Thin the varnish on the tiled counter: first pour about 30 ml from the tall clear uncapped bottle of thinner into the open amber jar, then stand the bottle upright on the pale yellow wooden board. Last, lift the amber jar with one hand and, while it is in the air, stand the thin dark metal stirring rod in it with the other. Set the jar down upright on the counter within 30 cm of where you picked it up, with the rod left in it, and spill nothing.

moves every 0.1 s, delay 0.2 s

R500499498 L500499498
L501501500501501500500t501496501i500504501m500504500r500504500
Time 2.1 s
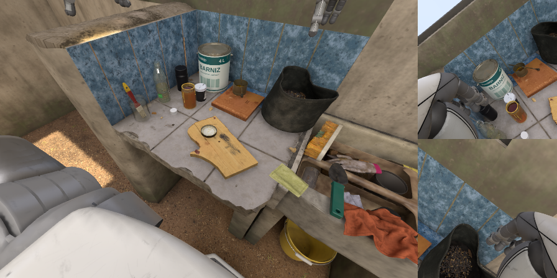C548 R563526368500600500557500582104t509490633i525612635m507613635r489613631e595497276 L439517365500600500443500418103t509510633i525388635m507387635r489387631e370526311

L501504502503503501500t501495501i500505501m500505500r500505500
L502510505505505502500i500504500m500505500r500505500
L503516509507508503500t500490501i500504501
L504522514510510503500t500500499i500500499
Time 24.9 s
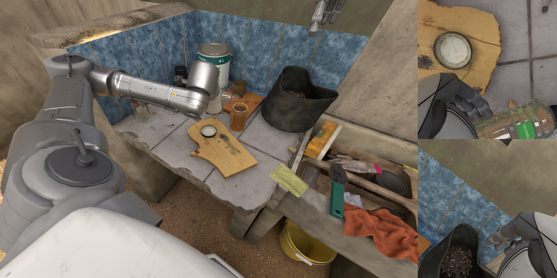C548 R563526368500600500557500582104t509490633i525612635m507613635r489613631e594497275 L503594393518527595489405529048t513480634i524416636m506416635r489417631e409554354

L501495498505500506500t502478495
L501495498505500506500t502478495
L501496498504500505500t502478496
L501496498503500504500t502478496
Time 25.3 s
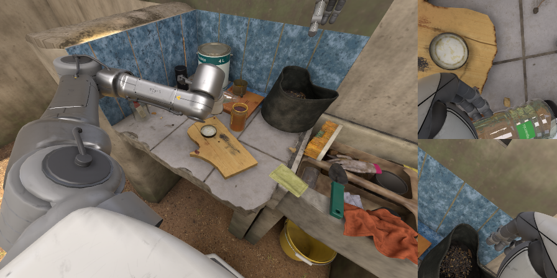C548 R563526368500600500557500582104t509490633i525612635m507613635r489613631e594497275 L504592392516522596497403523048t514480634i524416636m506416635r489417631e413555355

L500496498503500503500t502478496
L500497498502500503500t502478495i499516497
L500497498502500502500t502478495
L500497498501500501500t502478495
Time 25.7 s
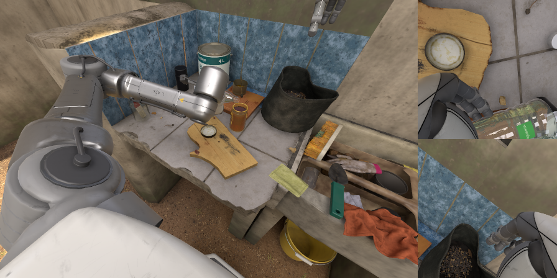C548 R563526368500600500557500582104t509490633i525612635m507613635r489613631e594497275 L504591392515519597502402519048t513480634i524416636m506416635r489417632e415555357

L500498498501500501500t502478495
Lt502478495
Lt502478496
Lt502478496
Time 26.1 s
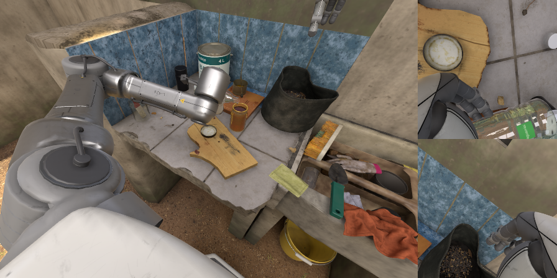C548 R563526368500600500557500582104t509490633i525612635m507613635r489613631e594497275 L504591392515518597504402518048t513481634i524416636m506416635r489417632e416555357

Lt502478495
Lt502477495
Lt502477495
Lt502477496
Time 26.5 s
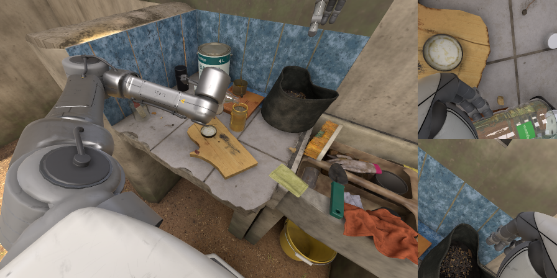C548 R563526368500600500557500582104t509490633i525612635m507613635r489613631e594497275 L504591392515518597504402518048t513481634i524416636m506416635r489417632e416555357

L501496498501500502500t502477495
L501495498502500503500t502477495
Lt502477495
L500498499t502477495
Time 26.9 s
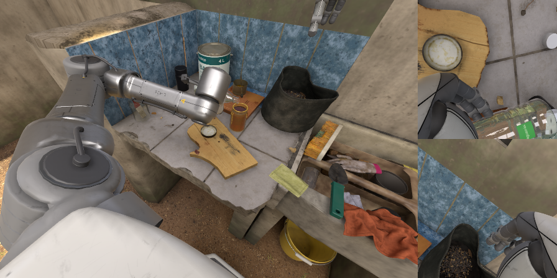C548 R563526368500600500557500582104t509490633i525612635m507613635r489613631e594497275 L504591392515518597505402517048t513481634i524416636m506416635r489417632e417555357

Lt502477495
Lt502477495
Lt502477495
Lt502477495
